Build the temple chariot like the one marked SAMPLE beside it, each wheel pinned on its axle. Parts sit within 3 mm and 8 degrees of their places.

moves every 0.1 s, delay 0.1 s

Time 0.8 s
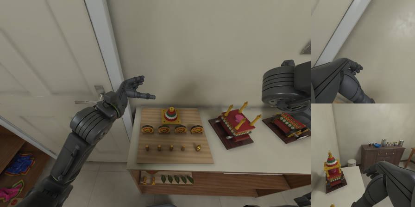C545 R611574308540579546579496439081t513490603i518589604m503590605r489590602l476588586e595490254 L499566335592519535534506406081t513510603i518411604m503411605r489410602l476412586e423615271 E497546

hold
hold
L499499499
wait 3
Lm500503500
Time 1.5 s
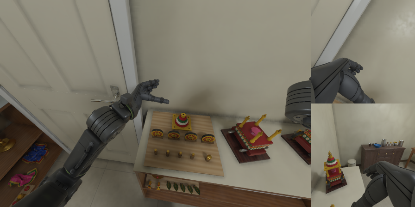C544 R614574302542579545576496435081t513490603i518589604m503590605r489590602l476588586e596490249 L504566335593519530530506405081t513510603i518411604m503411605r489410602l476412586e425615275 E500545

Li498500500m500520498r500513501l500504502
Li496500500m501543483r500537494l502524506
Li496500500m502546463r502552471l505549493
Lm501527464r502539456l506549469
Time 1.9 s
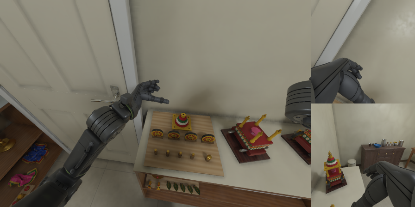C544 R614574302542579545576496435081t513490603i518589604m503590605r489590602l476588586e596490249 L504566335593519530530506405065t513510603i514411604m504454587r490450593l478441591e425615275 E500545

Lm501509479l504526462
Lr501503485l501505473
Lm500501495r500500497
Lr500500496
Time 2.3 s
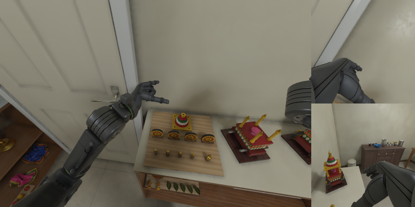C544 R614574302542579545576496435081t513490603i518589604m503590605r489590602l476588586e596490249 L504566335593519530530506405060t513511603i513412604m505463565r492467559l482467552e425615275 E500545

Rm500497500 Ll500500498
Ri498500500m500480498r500487501l500496502
Ri496500500m501457483r500463494l502476506
Ri496500500m502454463r502448471l505451493
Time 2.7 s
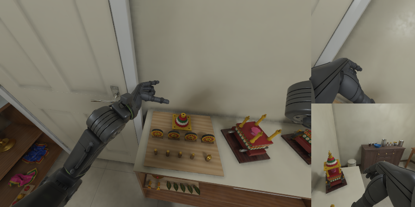C544 R614574302542579545576496435075t513490603i516589604m504565601r489572603l477579590e596490249 L504566335593519530530506405061t513511603i513412604m505463562r492467556l482467550e425615275 E500545

Rm501472464r502461456l506451469
Rm501491479r502485465l504474462
Rm500498493r501497485l501495473
Rm500499495r500500497
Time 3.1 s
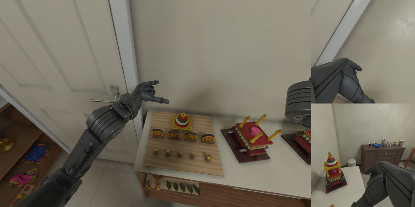C544 R614574302542579545576496435060t513489603i513588604m505537566r492534560l482532554e596490249 L504566335593519530530506405061t513511603i513412604m505463562r492467556l482467550e425615275 E500545

Rr500500496l500500496
R499503498l500500498e500504501 L499503499e500504500
R499511498r500500498e500512501 L499511499e500512500
R499519499r500500499e500520501 L499519499e500520500
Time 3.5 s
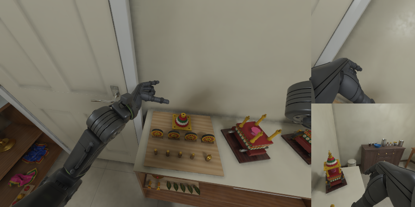C544 R614574302542579545576496435060t513489603i513588604m505536562r492534556l482533550e596490249 L504566335593519530530506405061t513511603i513412604m505463562r492467556l482467550e425615275 E500545

R499524499e500525501 L499524499e500524501
R499521499e500523500 L499521499e500522501
R499513499e500515500 L499514499e500515501
hold
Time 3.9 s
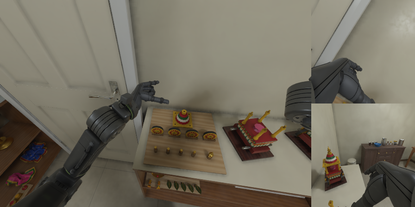C544 R614574302542579545576496435060t513489603i513588604m505536562r492534556l482533550e596490249 L504566335593519530530506405061t513511603i513412604m505463562r492467556l482467550e425615275 E500545

hold
hold
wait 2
R500500498
R502500497501501502500
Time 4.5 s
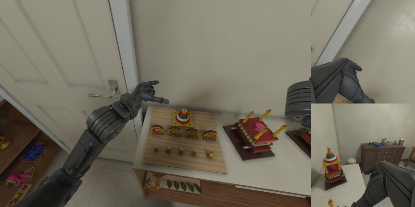C544 R614574302542579545576496435060t513489603i513588604m505536562r492534556l482533550e596490249 L504566335593519530530506405061t513511603i513412604m505463562r492467556l482467550e425615275 E500545

R504501495502501504500
R507502493502502508500e515508480
R509504491503501511500e521513472 L500499498
R509507490504501514500e526519465
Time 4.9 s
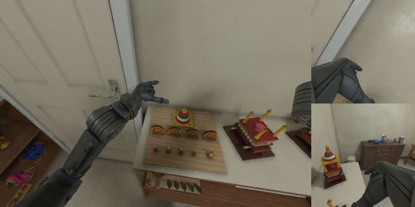C544 R616575301537581546575503434060t513489603i513588604m505536562r492534556l482533550e600492243 L504566335593519530530506405061t513511603i513412604m505463562r492467556l482467550e425615274 E500545

R508511491505500517500e530526461
R504516494506498520500e533535459
R498520498507494523500e535544459
R490524505508490526500e536553462
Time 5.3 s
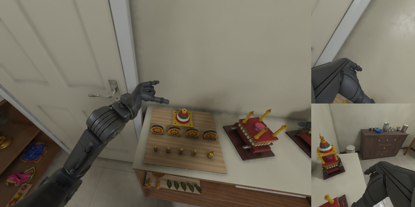C544 R617580299518584551573523436060t513489603i513588604m505536562r492534556l482533550e610502230 L504566335593519530530506405061t513511603i513412604m505463562r492467556l482467550e425615275 E500545

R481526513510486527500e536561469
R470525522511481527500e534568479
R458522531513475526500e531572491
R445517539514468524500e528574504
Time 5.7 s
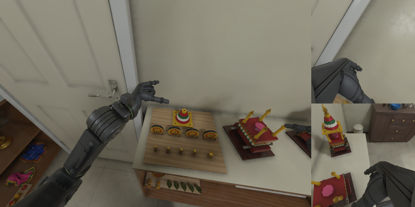C544 R608588305482577561572552455060t513489603i513588604m505536562r492534556l482533550e621523221 L504566335593519530530506405061t513511603i513412604m505463562r492467556l482467550e424615275 E500545

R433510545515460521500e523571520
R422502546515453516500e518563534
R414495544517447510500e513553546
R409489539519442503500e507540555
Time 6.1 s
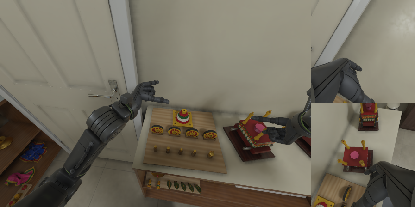C544 R584590320439560552571571500060t513489603i513588604m505536562r492534556l482533550e628545230 L504566335593519530530506405061t513511603i513412604m505463562r492467556l482467550e424615275 E500545

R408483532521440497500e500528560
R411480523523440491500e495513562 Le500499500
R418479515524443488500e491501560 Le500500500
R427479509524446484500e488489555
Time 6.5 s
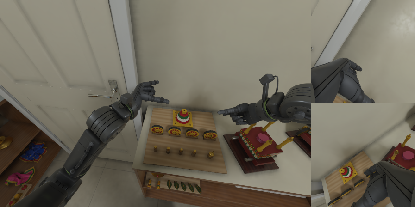C544 R555585328419556517554560559060t513489603i513588604m505536562r492534556l482533550e627552250 L504566335593519530530506405061t513511603i513412604m505463562r492467556l482467550e424615275 E500545

R437481504524451482500e486479549
R448484501522456481500e485473542
R459486499520462481500e485471534
R469489498518469482500e485472527
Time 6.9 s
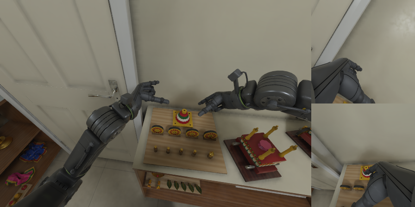C544 R537580329430571493523532592060t513489603i513588604m505536562r492534556l482533550e623544265 L504566335593519530530506405061t513511603i513412604m505463562r492467556l482467550e425615275 E500545

R477491499515475485500e487475520
R484494499511481488500e489479515
R489496499508487491500e492484510
R494497499505492495500
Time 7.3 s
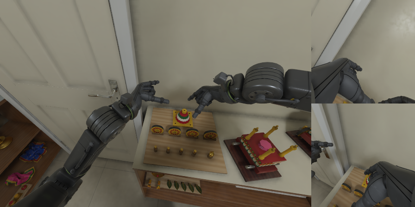C544 R531578328445582488503516599060t513489603i513588604m505536562r492534556l482533550e619537270 L504566335593519530530506405061t513511603i513412604m505463562r492467556l482467550e425615275 E500545

hold
hold
hold
hold
hold
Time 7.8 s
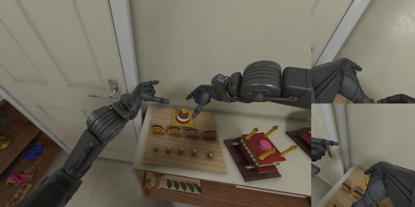C544 R530578329447584488500514599060t513489603i513588604m505536562r492534556l482533550e619536271 L504566335593519530530506405061t513511603i513412604m505463562r492467556l482467550e425615275 E500545

hold
R499499498
R498499497
hold
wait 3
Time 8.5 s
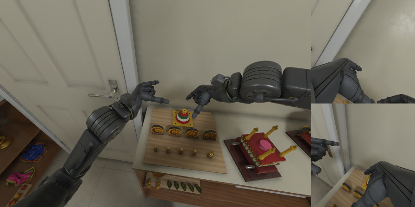C544 R530577328447584488500514599060t513489603i513588604m505536562r492534556l482533550e619536271 L504566335593519530530506405061t513511603i513412604m505463562r492467556l482467550e425615275 E500545

B494497498
B483492494
B470486490
B458481487
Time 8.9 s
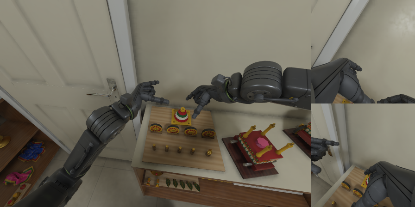C544 R530578327447584488500514599060t513489603i513588604m505536562r492534556l482533550e620535268 L504566333593519530530506405061t513511603i513412604m505463562r492467556l482467550e426615272 E500545

B450477484
R502499497 B446475482
B445475482
B447476483
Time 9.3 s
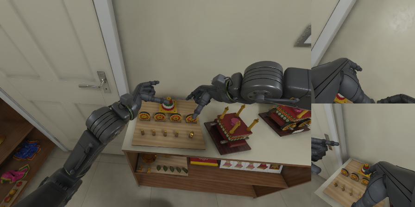C544 R530577328447584488500514599060t513489603i513588604m505536562r492534556l482533550e618536271 L504566334593519530530506405061t513511603i513412604m505463562r492467556l482467550e424615275 E500545

B454479485
B463483488
B474488492
B487494496
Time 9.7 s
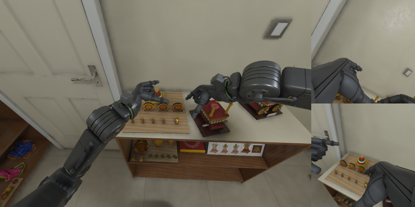C544 R530577329446584489500514599060t513489603i513588604m505536562r492534556l482533550e618536273 L504566335593519530530507405061t513511603i513412604m505463562r492467556l482467550e424615276 E500545

hold
hold
hold
hold
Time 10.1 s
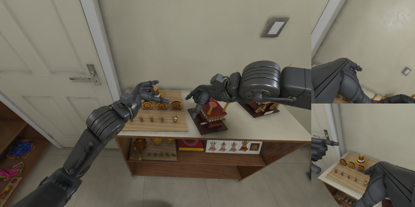C544 R530578328447584488500514599060t513489603i513588604m505536562r492534556l482533550e619536270 L504566335593519530530506405061t513511603i513412604m505463562r492467556l482467550e425615274 E500545

hold
hold
hold
hold
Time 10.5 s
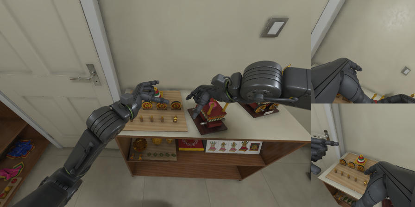C544 R530577328447584488500514599060t513489603i513588604m505536562r492534556l482533550e619536271 L504566335593519530530506405061t513511603i513412604m505463562r492467556l482467550e425615275 E500545

R497505506500505500500t500504501i499496501 L493506499499501503500t500496501i499504501
R495510512500511500500t500505501 L487514496497503507500t500495501
R492517520499517501500 L479524495495505512500t500495501
R490521525499521501500t500506502i500498501 L473531495493507516500t500494502i500502501
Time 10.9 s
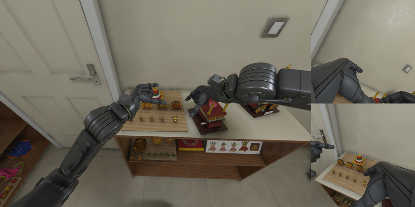C544 R529580332445583493509514599052t513494604i513582606m505536562r492534556l482533550e617536274 L501570334593526527527506404053t513506604i513418606m505463562r492467556l482467550e419614274 E500545

R489523528499523501500t500501500i500502499 L470536495492508519500t500499500i500498499
R490523528499523501500 L468538495492508520500t500496501i500501500
R490523528499523501500 L468538494492508520500t500491501i500506501m500500498r500500498l500500498
R490524528499524501500 L468538494492509520500t500502499i500498499m500500501r500499500l501500500
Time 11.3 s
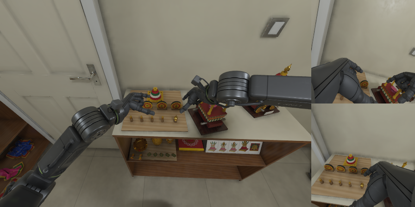C544 R526588342444583505533517593052t513495604i513583605m505536562r492534556l482533550e610536284 L491583332587547516518502402046t513500606i513420606m505463561r492467555l482467549e404607269 E500545

R490524528499524500500e468504534 L469538494492509521500i500496499m500500501l500500501
R490524529499524500500 L469539494492509521500l500500501
R490524529499524500500 L469539494492508521500
R490524529499524501500 L469539494492508521500t500501500
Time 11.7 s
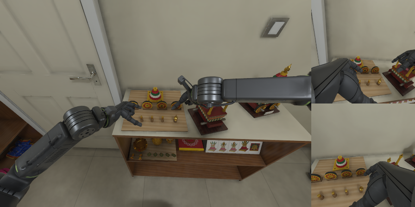C544 R523596352447583518557519580052t513495604i513584605m505536562r492534556l482533550e600538295 L481596330574567503508496400052t513505604i513416605m505463562r492466556l482467550e393599266 E500545

R490524528499524501500 L470538494492508520500
R490524528499524501500 L472536495492508519500
R490524528499524501500e457505525 L477530495493507515500
R490524528499524501500e454501523 L483522496495505512500
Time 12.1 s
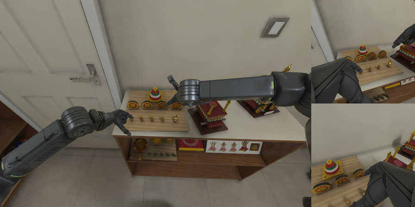C544 R520604362452583530576521562052t513495604i513584605m505536562r492534556l482533550e588542303 L471609328559581491501488401053t513505604i513416605m505463562r492466556l482467550e388593264 E500545

R490524529499523500500e451499521 L490513497
R489525530499523500500e450507519
R488528530499520500500e450515517 L499502499
R487531527500516500500
